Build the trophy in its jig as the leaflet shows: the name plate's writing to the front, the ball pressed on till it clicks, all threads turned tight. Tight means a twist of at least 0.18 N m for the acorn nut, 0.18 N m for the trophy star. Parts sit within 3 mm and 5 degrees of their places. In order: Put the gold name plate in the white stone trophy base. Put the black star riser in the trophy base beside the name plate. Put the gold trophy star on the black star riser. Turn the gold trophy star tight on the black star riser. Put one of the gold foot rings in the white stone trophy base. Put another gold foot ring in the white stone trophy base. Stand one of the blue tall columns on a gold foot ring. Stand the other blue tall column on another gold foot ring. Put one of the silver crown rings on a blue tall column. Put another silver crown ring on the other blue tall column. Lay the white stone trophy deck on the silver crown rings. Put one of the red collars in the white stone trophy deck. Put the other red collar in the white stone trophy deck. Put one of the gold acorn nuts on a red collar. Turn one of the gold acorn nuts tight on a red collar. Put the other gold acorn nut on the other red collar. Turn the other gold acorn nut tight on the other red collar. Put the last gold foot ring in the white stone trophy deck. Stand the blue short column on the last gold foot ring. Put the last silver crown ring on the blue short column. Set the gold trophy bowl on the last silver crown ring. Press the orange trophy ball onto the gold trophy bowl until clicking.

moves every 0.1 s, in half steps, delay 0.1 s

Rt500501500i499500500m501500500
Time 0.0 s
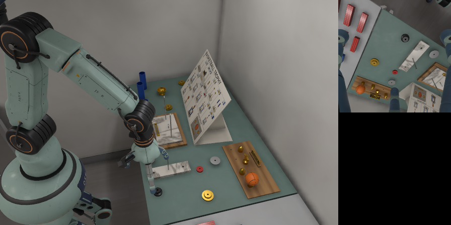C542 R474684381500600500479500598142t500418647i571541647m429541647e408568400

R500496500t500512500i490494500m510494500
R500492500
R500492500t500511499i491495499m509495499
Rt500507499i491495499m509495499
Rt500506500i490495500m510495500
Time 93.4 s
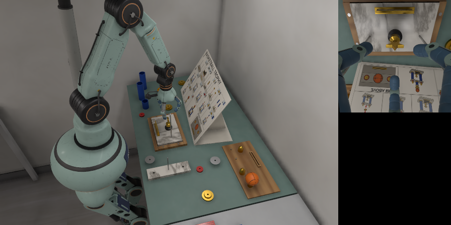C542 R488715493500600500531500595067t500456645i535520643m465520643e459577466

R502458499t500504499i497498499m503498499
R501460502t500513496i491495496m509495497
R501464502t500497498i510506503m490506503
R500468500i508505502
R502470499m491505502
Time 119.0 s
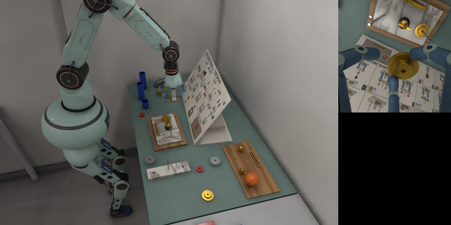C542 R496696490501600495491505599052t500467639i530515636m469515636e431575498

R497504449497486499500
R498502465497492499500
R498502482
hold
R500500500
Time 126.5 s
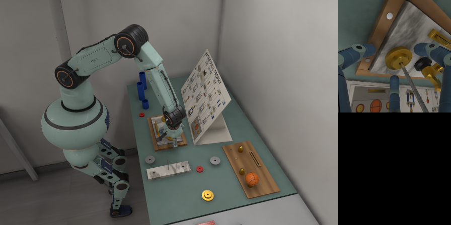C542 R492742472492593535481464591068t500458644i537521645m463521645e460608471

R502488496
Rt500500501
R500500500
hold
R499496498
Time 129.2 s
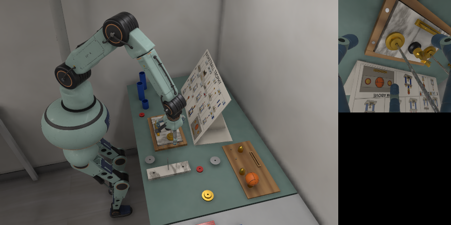C542 R493722468493594534484465592119t500433647i558534647m441534647e451595473

R471424571493514505500t500505500i489494500m510494500
R462440594493516505500t500507500i490494500m510494500
R460458607491518504500t500508500i490494500m510494500
R458472613489520505500t500509500i490494500m510494500
R457484614492522506500t500509500i490494500m510494500
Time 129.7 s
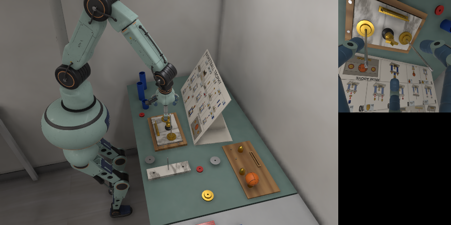C542 R485703489495596527499473596090t500442647i543525647m456525647e434577489

R456492617491524504500t500508500i490494500m510494500
R457498619491524504500t500508500i496498500m505497500
R459500620491524504500t500512500i495498500m505497500
R459506620489524502500t500512500
R459508620489524502500t500502500i495497499m505497499
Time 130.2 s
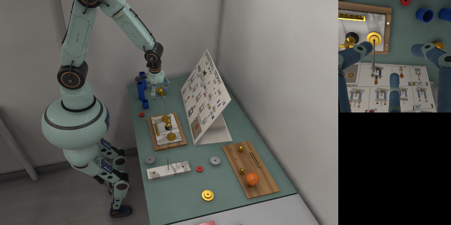C542 R473701520496598518522484596064t500456647i532519647m467519647e423571503

R456512620491526501500t500511497i483490494m518490494
R457514619491524501500t500505499i495497499m506497499
R459518620491522501500t500515497i486492495m514492495
R459520620493522500500t500499502i509505503m491505503
R459520617494520499500
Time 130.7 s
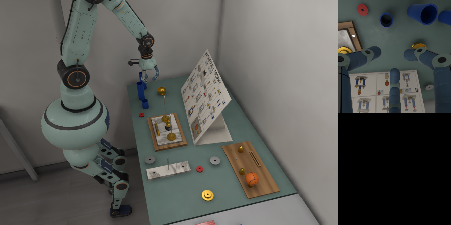C542 R461705552498600507543495590037t500469645i521512644m479512644e421572518

R459522617496518501500
R462524611496516501500
R464522600496512501500t500499500
R471520585497510499500
R477516566500506500500
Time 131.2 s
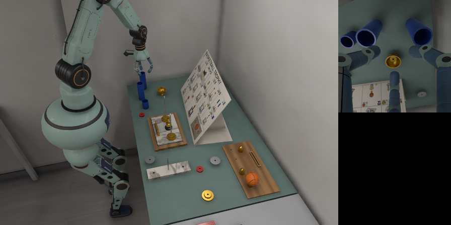C542 R451710583500600500557500582052t500466647i529517647m471517647e422580537

R482512548500504500500
R489508534
R495506518
hold
hold
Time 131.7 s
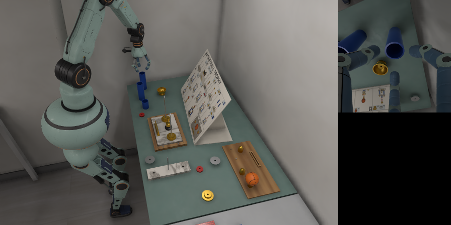C542 R447713595500600499560501580052t500466647i529517647m471517647e421584545

hold
R502518499
R503538498
R503546498
R502546499503500501500
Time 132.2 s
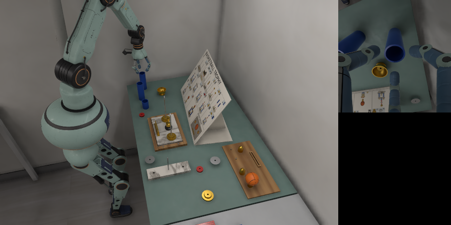C542 R447717595500600499560501580052t500466647i529517647m471517647e423586547

R500536500
R499524498
R500512500
hold
R500500500
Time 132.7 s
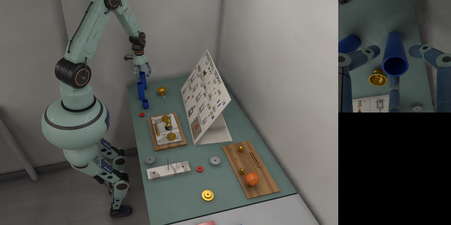C542 R447726594499600501560500580052t500466647i529517647m471517647e425591551

Rt500506500i496497500m505497500
hold
Rt500506500i496497500
Rt500506500i496498500m505497500
Rt500506500i496498500m505497500
Rt500506500i496498500m505497500
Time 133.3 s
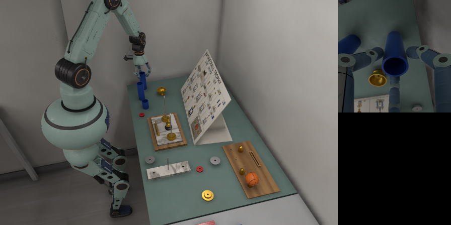C542 R447726594499600501560500580040t500473647i525514647m476514647e425591551

Rt500501500i499500500m501499500
Rt500505498i494497498m507496497
Rt500509496i489493495m512493494
Rt500512494i485491493m515491492
Rt500512495i486492494m514491493
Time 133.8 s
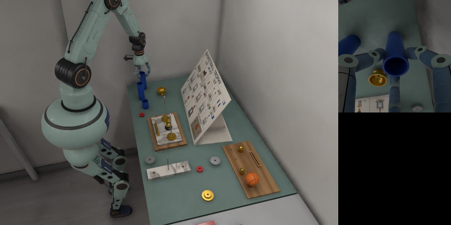C542 R447726594499600501560500580035t500476647i523513646m478513647e425591551

Rt500509496i488494495m511492495
Rt500507497i490495496m509494496
hold
Rt500508497
R500498500
R500482500
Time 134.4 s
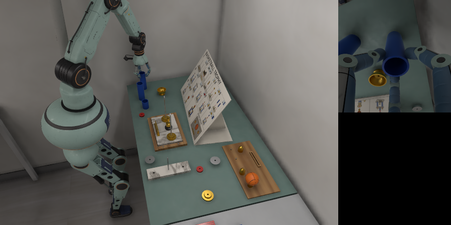C542 R447726594499600501560500580035t500476646i523513646m478513646e425591551

R503462498
R516440484
R533424470
R551418453
R566418441t500509497i489495496m511493496
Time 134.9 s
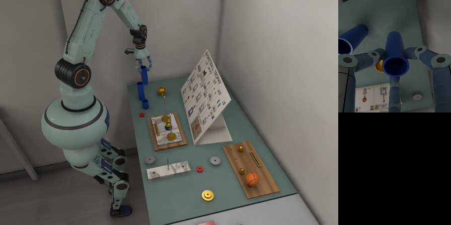C542 R452711590500600501560499580035t500476646i523513646m478513646e423584543

R571422430t500510497i487494495m512492495
R569428424497498499500t500511496i486493494m514491494
R566432419
R564434413
R557438406
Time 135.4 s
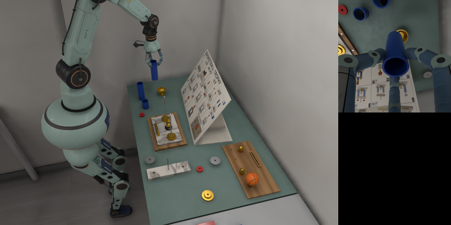C542 R470691569499600501559499580035t500476646i523513646m478513646e421574524

R552440399
R544446395
R537450390497498499500
R526454385
R519460383
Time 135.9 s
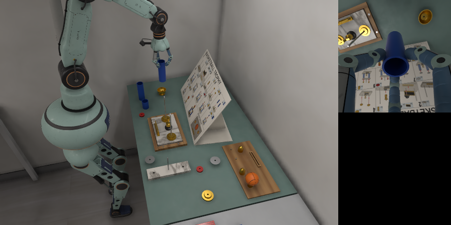C542 R482675541499600501559499581035t500476646i523513646m478513646e416569510

R511472388
R506486399
R503506416
R501526434
R502552464
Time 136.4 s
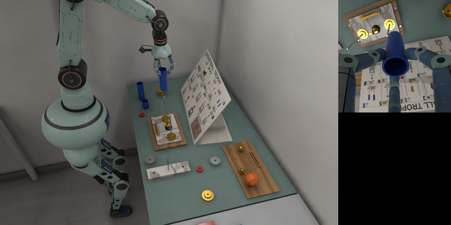C542 R484671514500600501559499581035t500476646i523513646m478513646e410566502

R500578486
R501596497
R500602500
R498594501
R498576501
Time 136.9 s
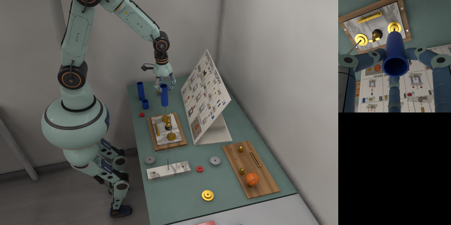C542 R484695511499600500559500581035t500476646i523513646m478513646e422570503

R500556500
R500538500
R500518500
Rt500509497i489493496m513494495
Rt500507497i491494496m510495496
